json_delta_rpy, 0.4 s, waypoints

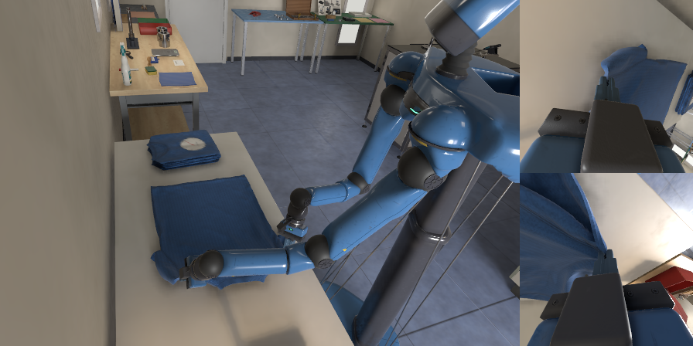R 354 122 91, 3 35 -93, -94 33 9, 2. L 680 316 90, 50 -27 -82, 37 -79 48, 3. Base. Camera 398 952 1061, 9 -80 -60, -98 -19 10

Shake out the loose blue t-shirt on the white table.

{"right": {"position": {"x": -1.0, "y": 2.2, "z": -4.2}, "rotation": {"roll": 0.2, "pitch": 0.9, "yaw": 0.5}, "grip": 0.01}, "left": {"position": {"x": -1.2, "y": 2.1, "z": -4.1}, "rotation": {"roll": 0.5, "pitch": -0.1, "yaw": 0.0}, "grip": 0.00}, "base": {"forward": -0.1, "left": 0.2, "turn_left": 0.0}}
